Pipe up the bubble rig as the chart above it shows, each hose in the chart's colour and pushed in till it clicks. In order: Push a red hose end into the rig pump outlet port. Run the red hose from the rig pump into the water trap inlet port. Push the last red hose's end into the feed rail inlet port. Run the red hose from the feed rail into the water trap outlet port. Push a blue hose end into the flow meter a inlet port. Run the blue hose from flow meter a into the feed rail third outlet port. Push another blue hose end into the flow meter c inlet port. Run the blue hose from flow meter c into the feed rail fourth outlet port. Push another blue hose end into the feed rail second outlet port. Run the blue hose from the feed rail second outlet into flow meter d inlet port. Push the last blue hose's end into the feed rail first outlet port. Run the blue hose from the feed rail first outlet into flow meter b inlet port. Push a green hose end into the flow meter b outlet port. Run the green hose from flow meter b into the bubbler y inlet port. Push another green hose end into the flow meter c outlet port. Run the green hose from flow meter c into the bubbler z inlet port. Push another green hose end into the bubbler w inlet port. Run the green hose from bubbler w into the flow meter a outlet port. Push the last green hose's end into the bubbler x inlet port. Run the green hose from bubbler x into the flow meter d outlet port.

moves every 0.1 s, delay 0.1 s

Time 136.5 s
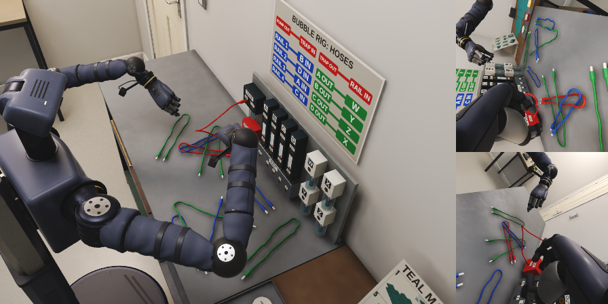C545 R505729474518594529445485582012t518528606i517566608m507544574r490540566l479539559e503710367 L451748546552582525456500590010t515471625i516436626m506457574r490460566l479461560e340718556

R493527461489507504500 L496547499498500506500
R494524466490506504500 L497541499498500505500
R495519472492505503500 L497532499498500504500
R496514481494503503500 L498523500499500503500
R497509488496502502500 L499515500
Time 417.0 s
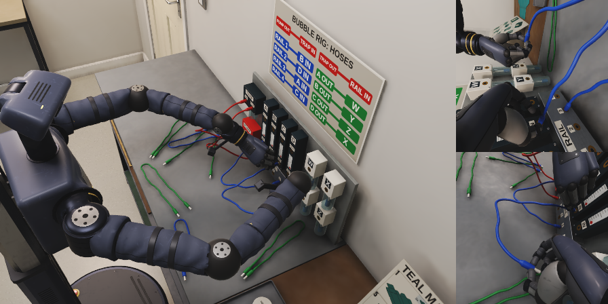C545 R539762437487595473490526596000t518536606i519556608m507545562r490543556l478541551e500710367 L539754487566568532456499590009t515470624i515436625m506457574r490460566l479461560e425712523

L501509500t501494498i501507498m500500499r500500499l500500499
L501512500t500502501i500498501m500500501r500500501l500500501
L500509500l500500501
L500505500i499496501
hold
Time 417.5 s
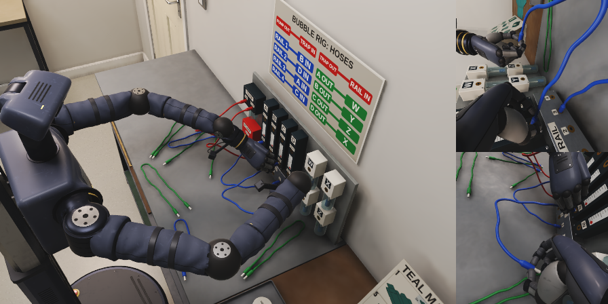C545 R539762437487595473490526596000t518536606i519556608m507545562r490543556l478541551e500710367 L539758487565568532456499590007t515469624i516438625m506456575r490460566l479461560e426715522

hold
hold
L501499499t500494500i501505500
hold
Lt500494500i501505500
Lt500495500i500505500
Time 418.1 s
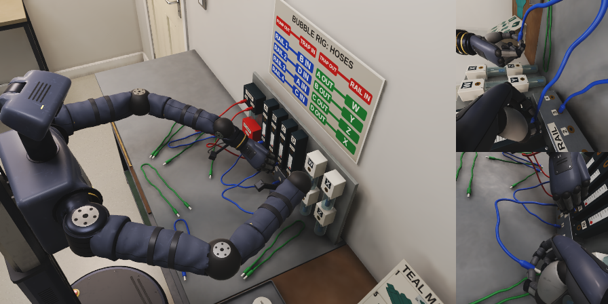C545 R539762437487595473490526596000t518536606i519556608m507545562r490543556l478541551e500710367 L540758487565568532456499590002t515466625i516441625m506456575r490460567l479461560e426715522

Lt500495500i500505500
L500500500t500498499i500502499
Lt500492498i501507498m500500499r500500499l500500499
Lt501487496i502512496m500500497r500500497l500500497
Lt501487496i502513496l501500497
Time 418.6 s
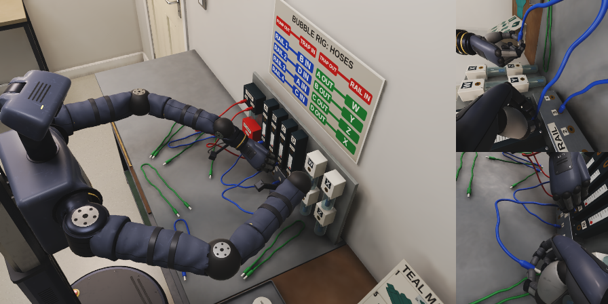C545 R539762437487595473490526596000t518536606i519556608m507545562r490543556l478541551e500710367 L540758487565568532456499590000t515463625i516444626m506456574r490460566l479461559e426715522

Lt501486495i502513495m500500497r500500497
L501500501t502475489i504524489m500500497r500500497l500500498
L502500503t505462480i508536479m500500497r500500497l500500498
L503500503t505458476i508539475m500500497r500500497l500500498
L504500504m500500497r500500497l501499498
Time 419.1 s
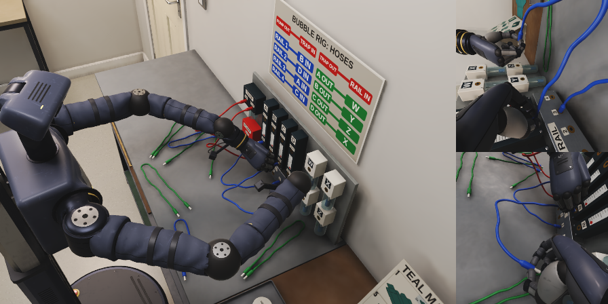C545 R539762437487595473490526596000t518536606i519556608m507545562r490543556l478541551e500710367 L540758487565569532456499590000t516461625i517446626m506456569r490460561l479460555e426715521

L505500505500500499500i508539475m500500497l501499498
Lm500500497r500499498l500499498
L505500506m500500497r500499498l500500498
hold
Lm500499498r499499499l500499499
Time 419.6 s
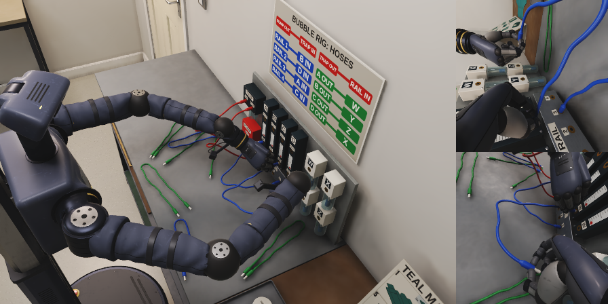C545 R538762437487596473491525596000t518536606i519556608m507545562r490543556l478541551e500710367 L540758487566568532457500590000t516461624i517445626m506456564r491459558l479459552e426716521

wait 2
L506500506r500499499
L506499508
L507499509
L508500510
L509500511
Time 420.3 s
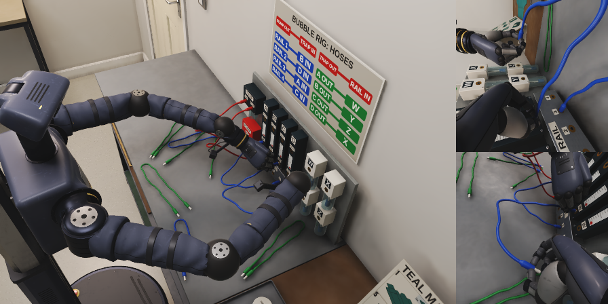C545 R538762437487596473491525596000t518536606i519556608m507545562r490543556l478541551e500710367 L540758487566569531457500590000t516461625i517445626m506455563r490458556l478458551e426716521

L511500512
L511501512
L509501511
L509501512
L509501512
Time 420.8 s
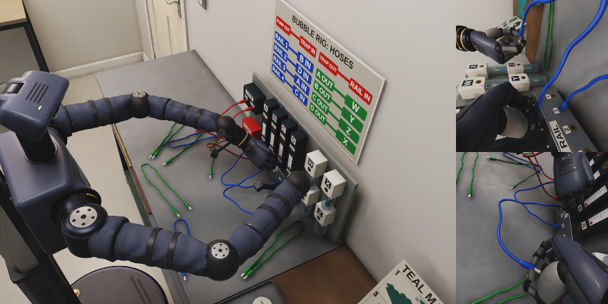C545 R538762437487596474491525596000t518536606i519556608m507545562r490543556l478541551e500710367 L541758488566569531457500590000t516461624i517445626m506455563r490458556l478458551e427717520

hold
hold
Rt501514493i503485490 L504501507t504461478i507538476r500499500
L499501502t502474487i504525486m500500502r500501502l500500501
L498501501t500497497i500503497m500501507r500501503l501502505
L497500500t499510500i498490500r500501506l501502507
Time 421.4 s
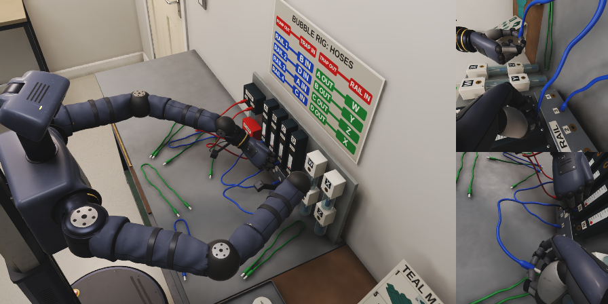C545 R539762437487596473490525596000t518536606i519556608m507545562r490543556l478541551e500710367 L541758488566568532457500590000t516461624i517445626m506455563r490458557l478458552e426716521

Lt499512500i498490500r500501505
L497498499t499511501i498490500m500500502l500501504
L495492497t500504500i500496500m500500502r500500502l500500502
L490485495i500500501m500500502r500500502l500500501e497485509
L481478491i500502500m500500502r500500502e491480516
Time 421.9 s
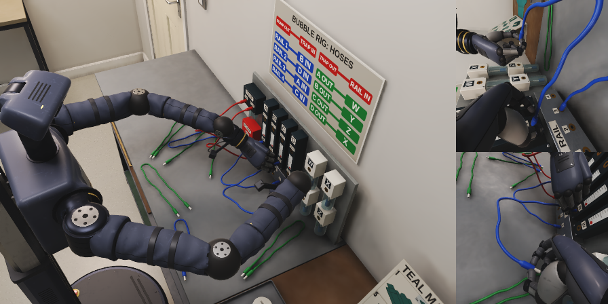C545 R539762437487595473490526596000t518536606i519556608m507545562r490543556l478541551e500710367 L539757487566568532456500590013t515472624i515433625m507456571r490459564l479461559e425715522

L473474487m500500502
L464475484r500500501
L459479482m500500502
L462486482
L468492485
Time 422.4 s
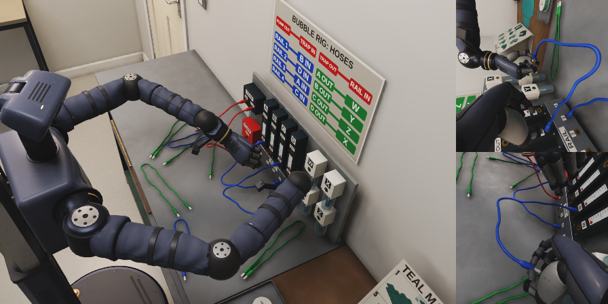C545 R539762437487595473490526596000t518536606i519556608m507545562r490543556l478541551e500710367 L524745480566568532457500590012t515472624i515435625m507456573r490460566l479461560e418706532

L477497489
L485500493
L493501496
hold
hold
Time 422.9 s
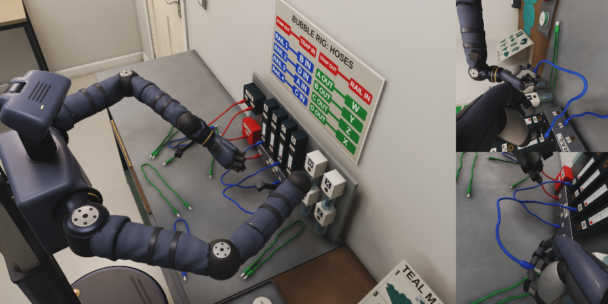C545 R539762437487595473490526596000t518536606i519556608m507545562r490543556l478541551e500710367 L513743475566568532456500590012t515472624i515435625m507456574r490460566l479461560e415706536

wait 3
R500500502 B500500499
R500500503500499500500 L500499498 B500500496
R499500505 L501499496500501500500 B500500491
R499500506500499500500 L503500493500502500500 B500500487
R499500508500498500500 L503500490500502500500 B500500483
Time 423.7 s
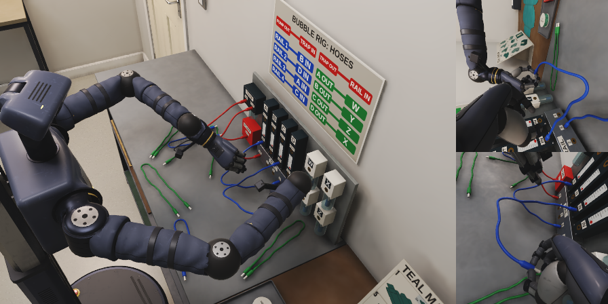C545 R539762437487595473491526596000t518536606i519556608m507545562r490543556l478541551e499710367 L514743472566568531458500591012t515472624i515435625m507456574r490460566l479461560e417706535

R499500511500498500500 L502500491 B500500481
R499500515500497500500 L502500493500501500500 B500500480
R498500519500497500500 L501500495500501500500 B500500479
R498499520500497500500t503514493 B500500479
R498499520500496500500 B500500481
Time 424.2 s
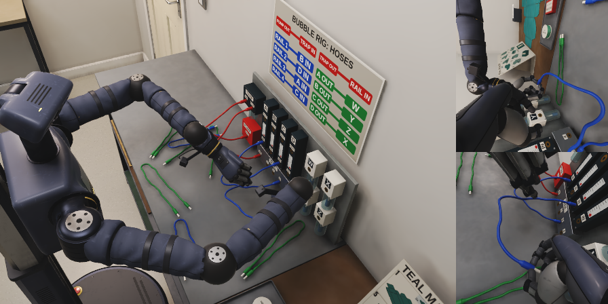C545 R539762432486595474493526596000t518536606i519556608m507545562r490543556l478541551e497710365 L518743458569568524467500594012t515472624i515435625m507456574r490460566l479461560e426706529

R498500520500496499500 L500499502 B500500484
R498500520500496499500 L499500505 B500500487
R499500518500497500500e502498516 L498500507500499500500 B500500491
R499499515500498500500e502495513 L498500508500498500500 B500500495
R499499512500498500500e502498512 L498499509500498500500e497497506
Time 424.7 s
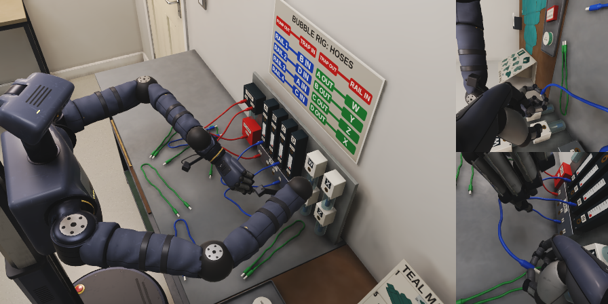C545 R539763433486595474493526596000t519536606i519555608m507545562r490543556l478541551e495710367 L520743451570568521472500596012t515472624i515435625m507456574r490460566l479461560e432706527

R498499509500498500500 L498499508e497497505
R498500507 L498500506500499500500e498499504
L499501503e499500502
R500500502
R500500501500499500500 L500499501
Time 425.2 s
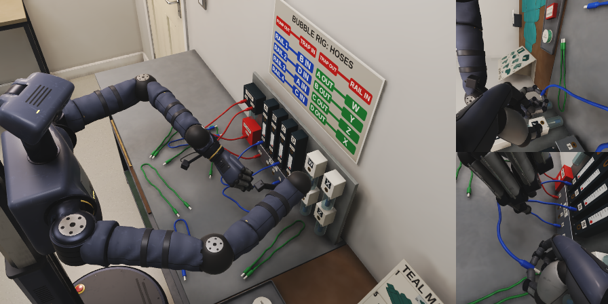C545 R539762437487595473491526596000t519536606i519555608m507545562r490543556l478541551e495710371 L519743454570568522470500595012t515472624i515435625m507456574r490460566l479461560e431705529

hold
hold
hold
R499500500 L499501500
R497501503501498500500 L497505501500499500500
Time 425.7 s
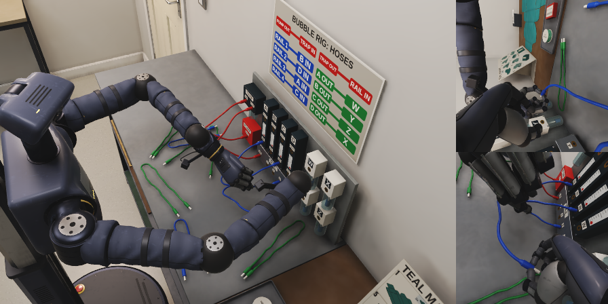C545 R539762437487595473490526596000t519536606i519555608m507545562r490543556l478541551e496710371 L519743455570568522470500595012t515472624i515435625m507456574r490460566l479461560e430705530

R494503508503497500500 L493511503500497500500
R491505514504494501500 L488519506500495500500
R488507518505492501500 L485525507500494500500
R484509523507490502500 L484527507500494500500
R481510526509489502500 L484526507500494500500
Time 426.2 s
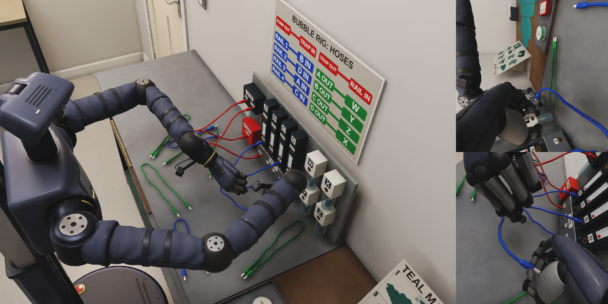C545 R534765444488597478480519596000t519536606i519555608m507545562r490543556l478541551e495712373 L514752457568568528463500593012t515472624i515435625m507456574r490460566l479461560e428712532

R481511528509489502500 L488520505500495500500
R481510527508489502500 L492513503500497500500
R484509524507490503500e498508515 L496506502500498500500
R487508519506492503500
R491506513504494502500
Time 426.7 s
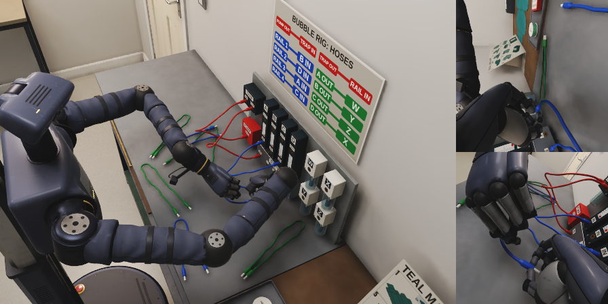C545 R525770458487599490461504592000t519536606i519555608m507545562r490543556l478541551e495718380 L509760460566568532456500590012t515472624i515435625m507456574r490460566l479461560e425720534

R494503508503496501500
R497501504
hold
hold
hold
L504502499
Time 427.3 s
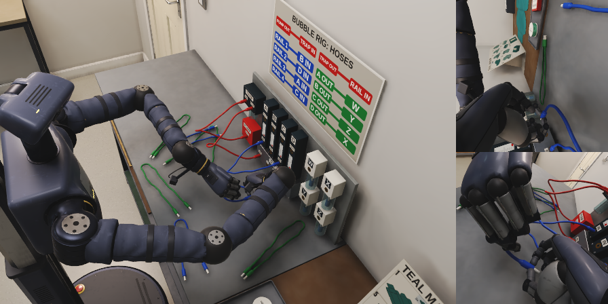C545 R522772462486599493457500590000t519536606i519555608m507545562r490543556l478541551e494720383 L509759460566568532456500590012t515472624i515435625m507456574r490460566l479461560e425720534

L508506498500500499500
L513510496501501498500
L516513495501501498500
L515515498
L511515500
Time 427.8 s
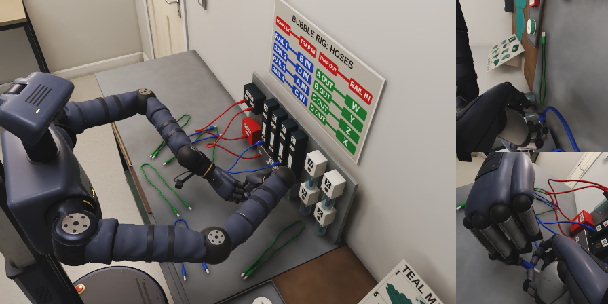C545 R522772462486599493457500590000t519536606i519555608m507545562r490543556l478541551e494720383 L514763458567567532457500590012t515472624i515435625m507456574r490460566l479461560e427722530

L507510502
L504506502
hold
hold
hold
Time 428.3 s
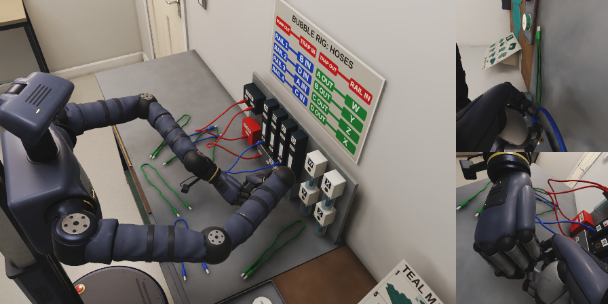C545 R523772462486599493457500590000t519536606i519555608m507545562r490543556l478541551e494720383 L518768459568566532457500590012t515472624i515435625m507456574r490460566l479461560e428725528

Lt500497500i500504500
hold
Lt500497500i501504500
Lt500497500i501504500
Li500504500
Lt499497500i500504500
